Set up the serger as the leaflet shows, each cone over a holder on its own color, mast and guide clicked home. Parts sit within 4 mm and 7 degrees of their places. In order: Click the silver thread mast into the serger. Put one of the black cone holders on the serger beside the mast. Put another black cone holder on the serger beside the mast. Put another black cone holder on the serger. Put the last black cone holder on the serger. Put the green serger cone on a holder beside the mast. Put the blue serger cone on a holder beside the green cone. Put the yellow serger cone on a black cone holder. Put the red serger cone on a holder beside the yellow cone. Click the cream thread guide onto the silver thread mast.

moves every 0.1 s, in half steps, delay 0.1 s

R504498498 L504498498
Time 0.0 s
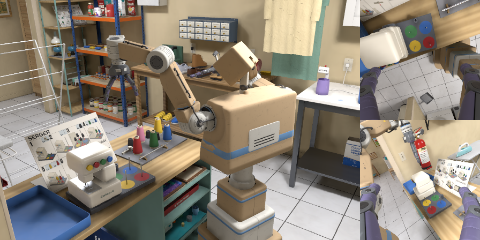C522 R524597658411514457464536586126t500426646i500574647e608624719 L434609610500600500583500555126t500575646i500426647e483561576

R504494498 L504494498
R504484498e508484501 L504484498e500488504
R504470498e514470503 L504470498e503470506
R504460498e514460501 L504458498e505458507
R504452498e512452501 L504450498e502458502
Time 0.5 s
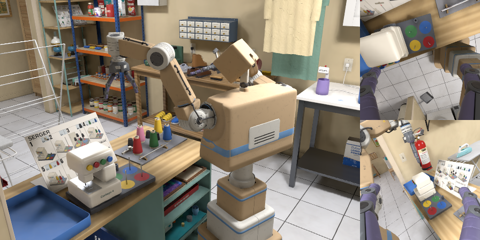C522 R524592658411514457464536586126t500426646i500574647e609620719 L434604609500600500583500555126t500575646i500426647e484558575

R504446498e510448499 L504446500e498462498
R504450500e508454501 L502450500e498462500
R504456500e508460501 L502456498e498462502
R502460500e506462501 L504458498e498462504
R502456498e506460501 L504456500e500460504
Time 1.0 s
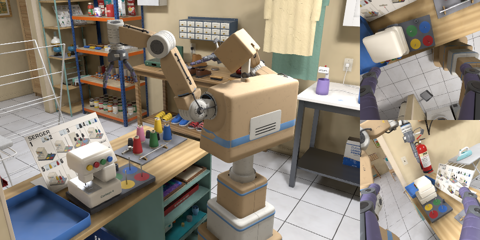C522 R524580658411514457464536586126t500426646i500574647e612606719 L434591609500600500583500555126t500575646i500426647e484546575

R504458498e506462501 L504458500e500462504
R504458498e506460501 L504458498e498462504
R504460498e504462500 L504458498e498462504
R504460498e504464500 L502460498e499460506
R504458500e506462501 L504458500e498460504
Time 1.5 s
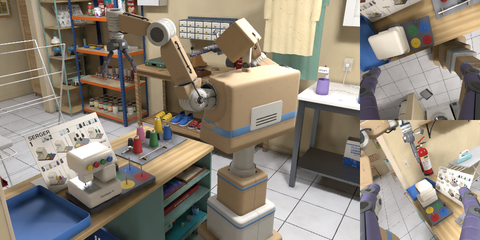C522 R524569658411514457464536586126t500426646i500574647e613594719 L434580610500600500583500555126t500575646i500426647e485535575

R504458500e506460501 L504456500e498460504
R504458498e506460501 L504456498e500460504
R504464498e506464501 L504464498e501460508
R504474498e506474503 L504474498e503464510
R504488498e506490503 Le501482508
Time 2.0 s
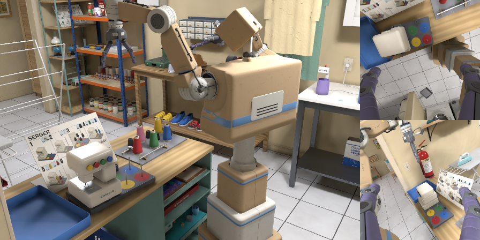C522 R524559658411514457464536586126t500426646i500574647e614583719 L434570610500600500583500555126t500575646i500426647e486523576

hold
hold
hold
hold
B500500502
B499499509
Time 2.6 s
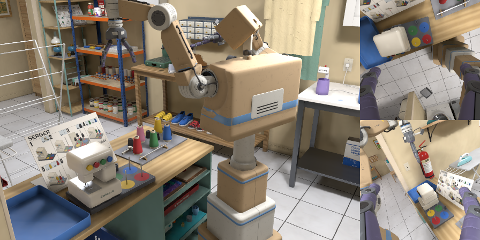C522 R524558658411514457464536586126t500426646i500574647e615581719 L434570610500600500583500555126t500575646i500426647e486521576

B498498519
L504496498 B497498530
B496497540
B496496549
B495496557
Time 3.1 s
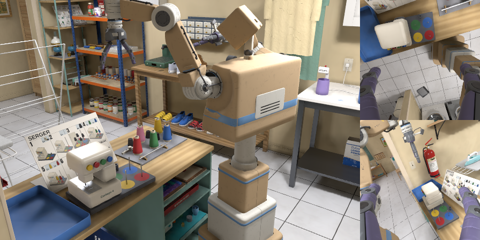C522 R521558653415514449456536582126t500426646i500574647e606581722 L436570597500600500578500563126t500575646i500426647e491521568

B494495565
B494494571
B493494575
B493494577
B493493579
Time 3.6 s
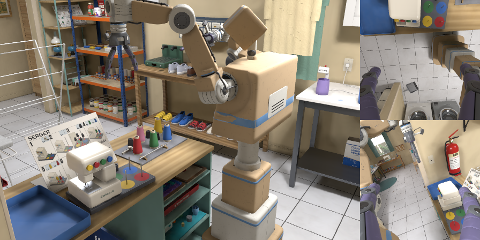C522 R515558637431514429437536569126t500426646i500574647e581581725 L447570561500600500560500580126t500575646i500426647e507521547

B493493577
B493494575
B494494573
B494495567
R502498502 B495496559
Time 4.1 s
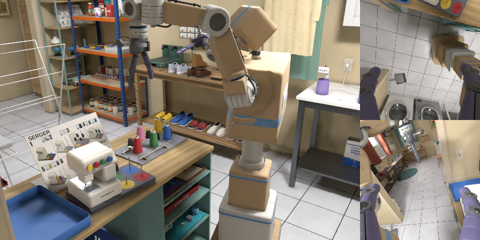C522 R514558617454514412420536548126t500426646i500574647e551581720 L470570525500600500534500594126t500575646i500426647e532521529

B495496553
B496496543
B497497534
B498498523
B499499513
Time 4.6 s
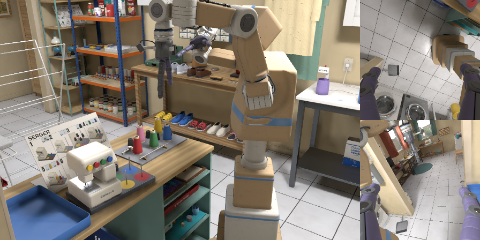C522 R515558605471514405412536532126t500426646i500574647e533581713 L490570506500600500516500599126t500575646i500426647e550521521

B499500506
B500499509
B500498519
B499496530
B499495540
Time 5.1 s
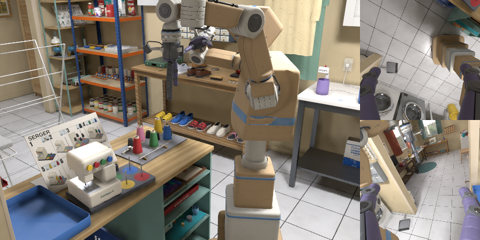C522 R516558601476514404411536527126t500426646i500574647e528581710 L496570501500600500511500599126t500575646i500426647e555521520

B500494549
B500494556
B499493565
B499492570
B499491574
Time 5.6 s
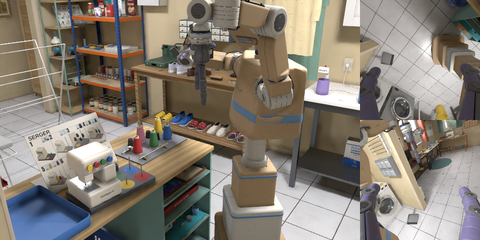C522 R519558590496514401407536509126t500426646i500574647e509581699 L519570488500600500491500600126t500575646i500426647e573521518

B499491578
B500492576
B500491576
B499491576
B499492572
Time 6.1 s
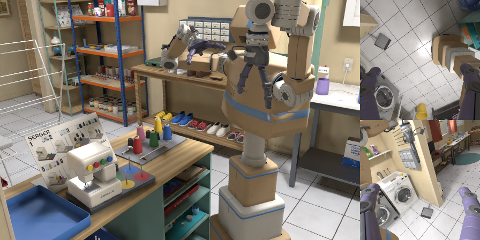C522 R528558575525514404408536482126t500426646i500574647e486581677 L557570477500600500463500593126t500575646i500426647e600521521

B499492568
B499493560
B500494551
B500495542
B499496534
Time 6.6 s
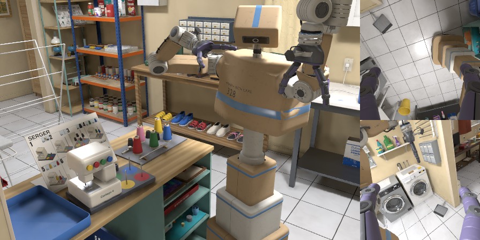C522 R538558565547514413416536460126t500426646i500574647e473581653 L591570477500600500441500581126t500575646i500426647e622521531

B499498525
B500499514
hold
hold
hold
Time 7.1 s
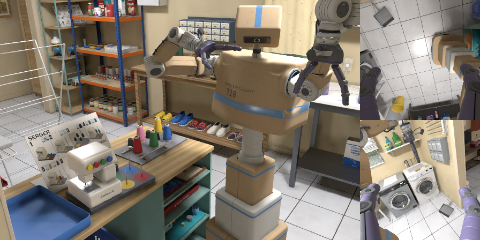C522 R542558562554514417419536453126t500426646i500574647e470581645 L601570479500600500435500576126t500575646i500426647e628521535

hold
hold
R493506507504504498500t500504500i500496500
R481516510509508495500t500512500i500488500
R468528515513512489500t500512500
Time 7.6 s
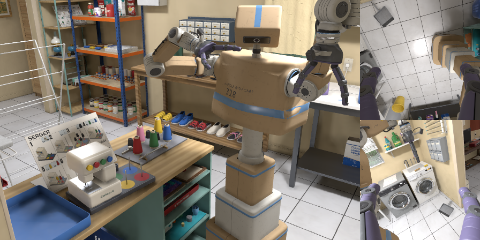C522 R541559562553515417419537455126t500427646i500573647e470581646 L601570479500600500435500576126t500575646i500426647e628521535

R460538520519516486500t500510499i500490499
R452546521521520486500t500507500i500490500
R447550523522522484500t500505500i500489500
R447552523522522482500t500505500i500488500
R448552521522522482500t500506500i500489500
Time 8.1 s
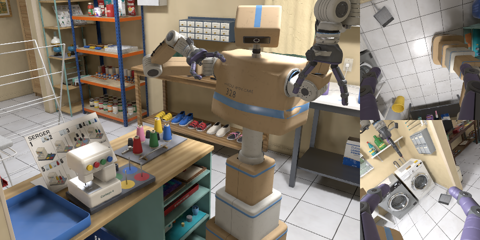C522 R529571567542524412419553476095t500443646i500554647e467585656 L601570479500600500435500576126t500575646i500426647e628521534

R448554521522524482500t500507500i500488500
R447552523520524482500t500508500i500488500
R445552525518524482500t500508500i500488500
R445552525518524482500t500508500i500488500
R449550523518526482500t500508500i500488500
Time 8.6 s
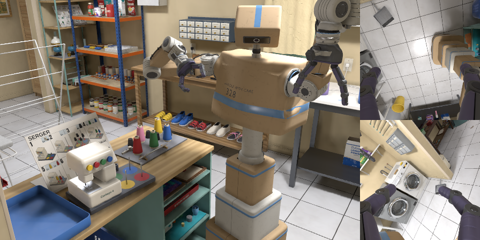C522 R513586572527534410428570505067t500454646i500537647e466591669 L601570479500600500435500576126t500575646i500426647e628521534

R451552525516526481500t500508500i500488500
R453552526516526481500t500512500i500494500
R455550526516526481500t500512500i500494500
R455550528514526481500t500512500
R455550530514528481500t500503499i500494498
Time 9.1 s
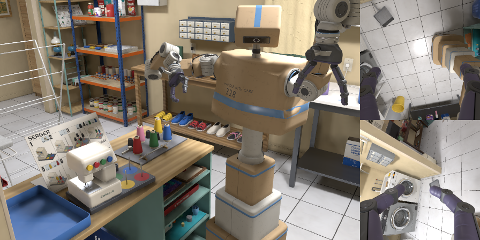C522 R499601579512544411447578532038t500469646i500523647e467595681 L601569479500600500435500576126t500575646i500426647e628521534

R459550530512528481500t500512496i500480493
R461550530512528481500t500504499i500495499
R463548530512528483500t500513497i500486495
R463548530510530483500t500499502i500510503
R465548533508530483500i500510503
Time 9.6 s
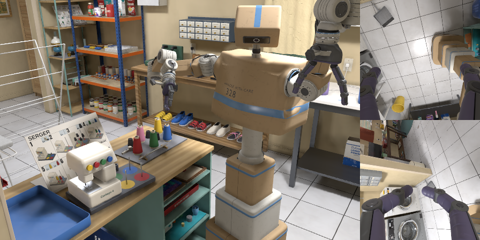C522 R487616587498553415473581552012t500482644i500510643e470599691 L601569479500600500435500576126t500575646i500426647e628521534

R467548533508530483500
R468548535508530483500
R468548535508532483500
R470548537508532485500
R470548537506532484500
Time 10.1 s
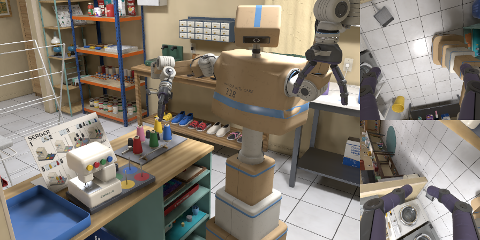C522 R477630596484561422504579561023t500480646i500519646e473601700 L601569479500600500435500576126t500575646i500426647e628521534

R472546539504532484500
R474544540503532486500
R476546542503534486500
R478546542503534486500
R478546544501534488500
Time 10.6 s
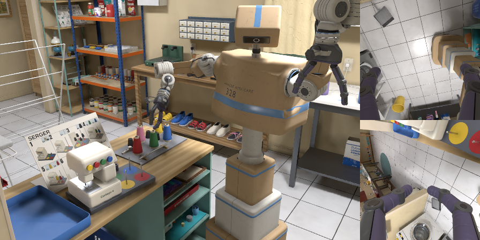C522 R468644607471567431534574558024t500479646i500519646e477602707 L601569479500600500435500576126t500575646i500426647e628521534

R479546546501534488500
R481544548501534488500
R483542549499534490500
R485544551499534492500
R487544555497534492500
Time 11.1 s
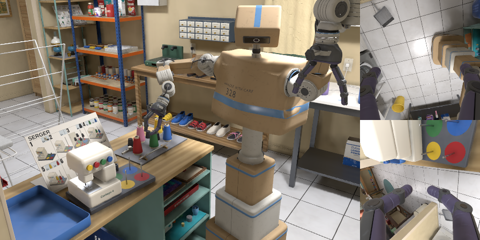C522 R462657619459571443559568543024t500479646i500519646e482600714 L601569479500600500435500576126t500575646i500426647e628521534

R490542557497534492500
R492540560497534492500
R494540560495534493500
R496540564495536493500
R497538566494536495500
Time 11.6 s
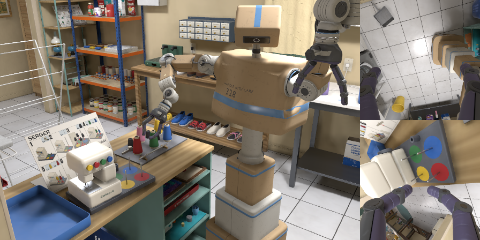C522 R459670636448574456575564518024t500479646i500519646e487595721 L601569479500600500435500576126t500575646i500426647e628521534

R499538570494536497500
R501536572492534497500
R503536575492536499500
R504536579492536501500
R508534579492536501500
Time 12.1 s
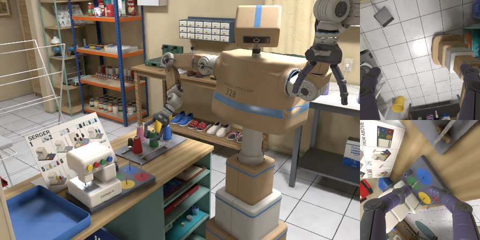C522 R458681656439574471579560489024t500479646i500519646e489595723 L601569479500600500435500576126t500575646i500426647e628521534

R510534581492536501500
R510532579490536503500
R511528573489532505500
R510524563493528505500
R508516543496522504500
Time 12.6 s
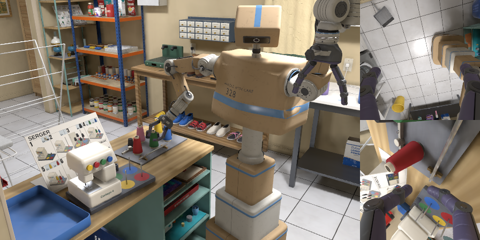C522 R461691678432572486570559459024t500479646i500519646e493603725 L601569479500600500435500576126t500575646i500426647e628521534

R506508525496514502500
R503502510
R504500502500502502500
R502498500
hold
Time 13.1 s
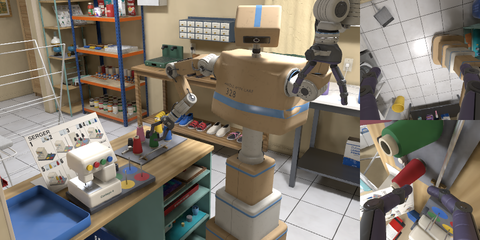C522 R462694685429570492564559450024t500479646i500519646e495607726 L601569479500600500435500576126t500575646i500426647e628521534

hold
hold
R502494498
hold
hold
hold
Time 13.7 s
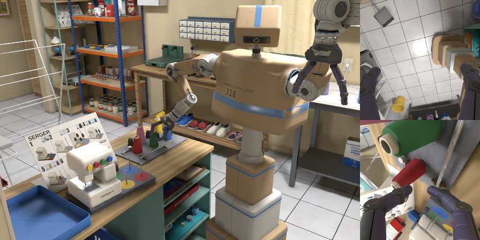C522 R462694685429570492564559450024t500479646i500520646e495607726 L601569479500600500435500576126t500575646i500426647e628521534

R504512500
R504530498
R504546498
R504556498e507542487
R504548498
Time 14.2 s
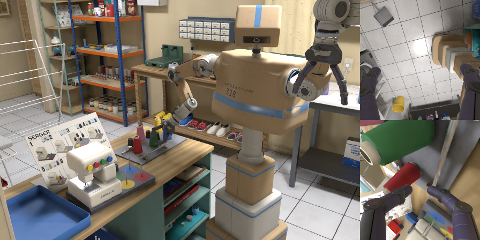C522 R462702684429570492564559450024t500479646i500520646e497612725 L601569479500600500435500576126t500575646i500426647e628521534

R502530498
R502514500
hold
hold
hold
R504510500
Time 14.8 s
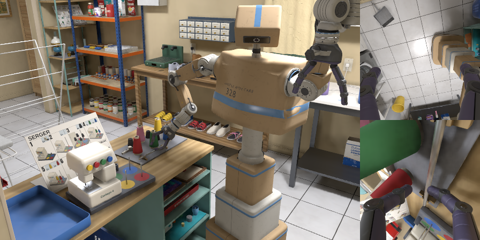C522 R462708684429570492564559450024t500479646i500520646e498618723 L601569479500600500435500576126t500575646i500426647e628521534

R504526500500500498500
R504528500
R504522500
R504512500500502500500
R502502500
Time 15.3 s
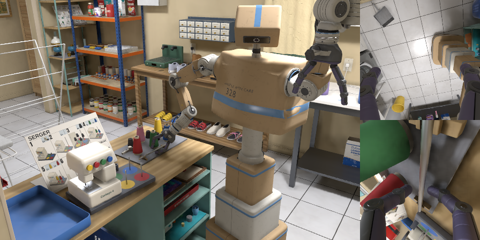C522 R462714684429570492564558450024t500479646i500519646e499622722 L601569479500600500435500576126t500575646i500426647e628521534

hold
Rt500505500i500498501
Ri500497501
Rt500505500i500497501
Rt500505500i500496500
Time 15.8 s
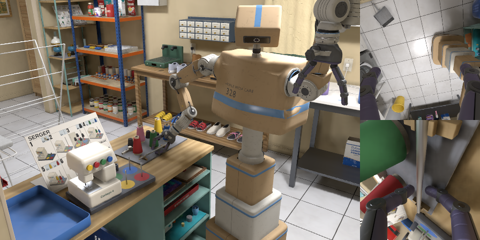C522 R463715684429570492564558450015t500484646i500515646e500622721 L601570479500600500435500576126t500575646i500426647e628521534

Rt500505500i500495500
Rt500505500i500495500
Rt500502500i500495500
Rt500506497i500491496
Rt500518491i500475486
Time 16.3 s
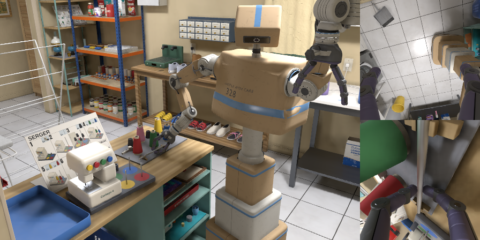C522 R462715684429570492564558450007t500488646i500511647e500622721 L601569479500600500435500576126t500575646i500426647e628521534

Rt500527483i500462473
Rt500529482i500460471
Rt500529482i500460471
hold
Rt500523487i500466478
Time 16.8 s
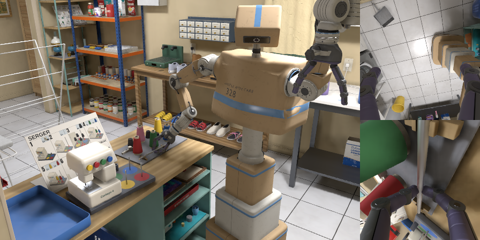C522 R462715684429570492564558450003t500491645i500510646e500622721 L601569479500600500435500576126t500575646i500426647e628521534

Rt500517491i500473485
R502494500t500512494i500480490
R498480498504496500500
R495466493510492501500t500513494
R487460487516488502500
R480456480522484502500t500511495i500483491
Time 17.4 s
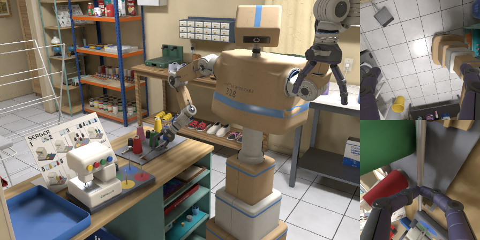C522 R461710683430571493566561455000t500494643i500505644e498620722 L601569479500600500435500576126t500575646i500426647e628521534

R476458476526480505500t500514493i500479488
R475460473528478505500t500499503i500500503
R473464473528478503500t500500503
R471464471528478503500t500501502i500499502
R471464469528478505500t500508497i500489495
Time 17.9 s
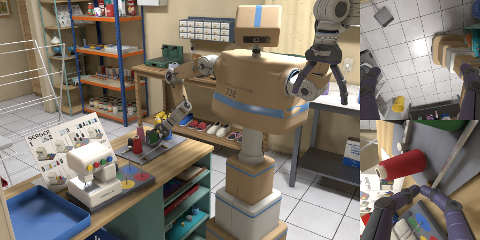C522 R454700676429570497570570486000t500492647i500507647e494615721 L601569479500600500435500576126t500575646i500426647e628521534

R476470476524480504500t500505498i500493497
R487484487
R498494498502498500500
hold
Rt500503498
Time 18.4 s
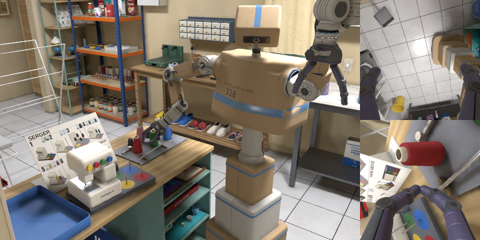C522 R449695672428569499569572504000t500493646i500506647e492613720 L601569479500600500435500576126t500575646i500426647e628521534

hold
R506500503498502500500t500501498i500497498
R509506507494504497500t500496499i500504499
R513512511486506495500t500490500i500511500
R517514514481508492500t500489500i500512500
R519516514479510490500
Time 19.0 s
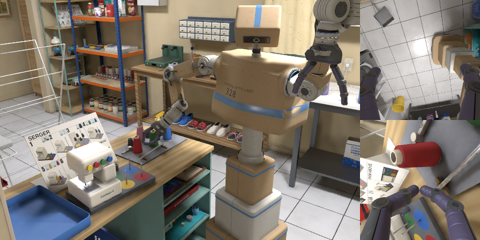C522 R450697673429570497570571498004t500489645i500509646e492612721 L601569479500600500435500576126t500575646i500426647e628521534

R519518516477512488500t500497500
R518518518473514485500
R519516516473514487500t500501500i500500501
R519518516473512487500i500499500
R519518516473512487500i500499500
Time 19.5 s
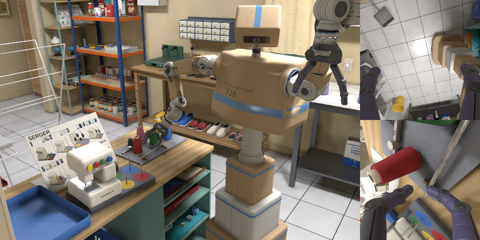C522 R455703677436576488576560474021t500481646i500518647e492606723 L601569479500600500435500576126t500575646i500426647e628521534

R519518516475512487500
R517516514481510490500
R515512512485508492500
R513508509488506495500
R510504505
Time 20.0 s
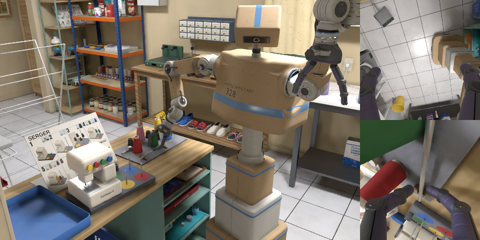C522 R459708680442578478577545455019t500482646i500518647e492605724 L601569479500600500435500576126t500575646i500426647e628521534

R504502502498500500500
hold
hold
R502498500
R496510502
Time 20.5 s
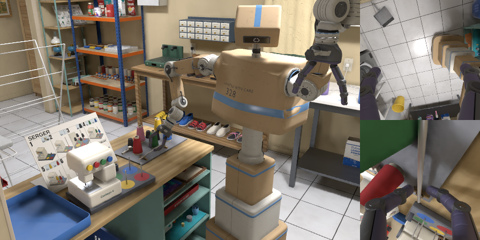C522 R460709681443578476577542453019t500482646i500518647e493605724 L601569479500600500435500576126t500575646i500426647e628521534

R489522505
R489524505
R492522503
R496512502
hold
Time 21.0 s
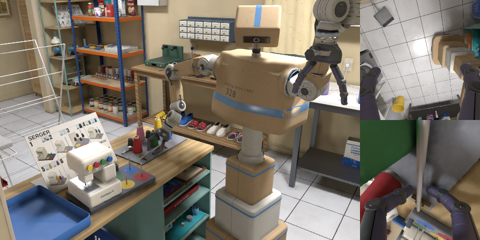C522 R457715682443578476577542453019t500482646i500517646e494610723 L601569479500600500435500576126t500575646i500426647e628521534

hold
Rt500504500i500496500
hold
Rt500504500i500496500
Rt500504500i500496500
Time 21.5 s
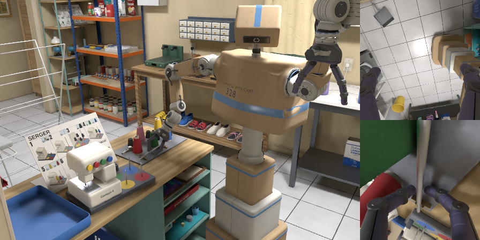C522 R457716682443578476577543453012t500485646i500514646e494610723 L601569479500600500435500576126t500575646i500426647e628521534

Rt500504500i500496500
Rt500504500i500496500
Rt500504498i500492497
Rt500516492i500476487
Rt500526484i500462474
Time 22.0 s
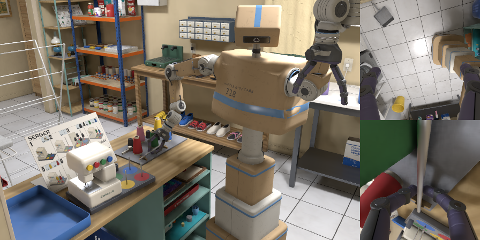C522 R457715682443578476577543453006t500489646i500511647e494610723 L601569479500600500435500576126t500575646i500426647e628521534

Rt500528483i500460471
hold
hold
R502496500500502500500
Rt500520489i500468481
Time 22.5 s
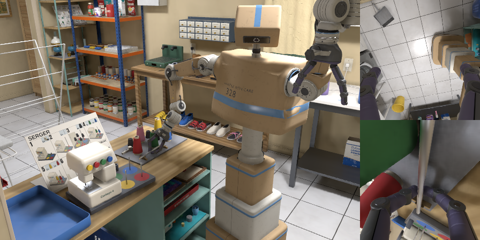C522 R457716682442578476577543453002t500491644i500509645e494610723 L601569479500600500435500576126t500575646i500426647e628521534

Rt500507497i500488495
Rt500499500i500501500
Rt500497500i500503500
Rt500497500i500503500
hold
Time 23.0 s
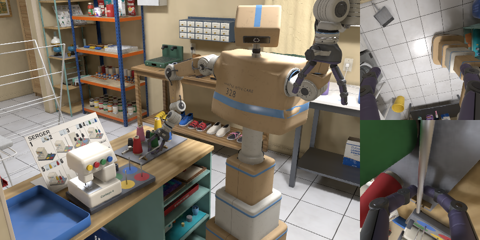C522 R457715682442578477577542452008t500488645i500513646e494610723 L601569479500600500435500576126t500575646i500426647e628521534

hold
Rt500499500i500502500
Rt500498500i500502500
R504496500t500497501i500502500
R504494498i500502500
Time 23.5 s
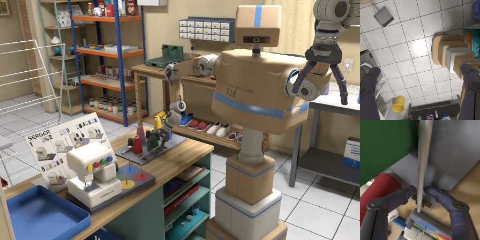C522 R457715682442578477577542452013t500485645i500515646e494610723 L601569479500600500435500576126t500575646i500426647e628521534

Rt500498501
R502496500
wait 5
R504496502
hold
R502498500
